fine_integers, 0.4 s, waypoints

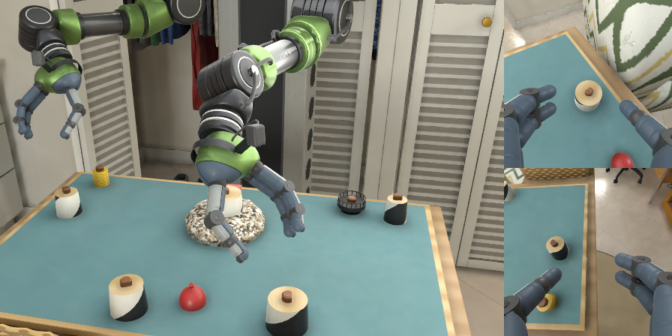R 457 -269 135, 69 14 -71, 20 -98 0, 62, tips 0 -40 146, 12 39 147, -12 39 147. L 663 240 127, 36 61 -71, 86 -50 0, 74, tips 0 46 146, 12 -45 147, -12 -45 147. Base. Camera 1209 408 499, -85 -29 -43, -32 95 0
45668,-26941,13526,-28205,-2897,-11718,6195,0,-3986,14568,1151,3920,14692,-1152,3920,14692,66268,23998,12738,-22495,-12936,-9314,7388,0,4620,14576,1152,-4478,14675,-1151,-4477,14675,0,0,0

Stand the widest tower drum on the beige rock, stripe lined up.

45644,-26900,9175,-28209,-2902,-11710,6204,0,-4014,14570,1152,3940,14713,-1152,3940,14713,66453,24323,8039,-22499,-12935,-9317,7451,0,4660,14569,1152,-4516,14675,-1152,-4516,14675,6,-3,0
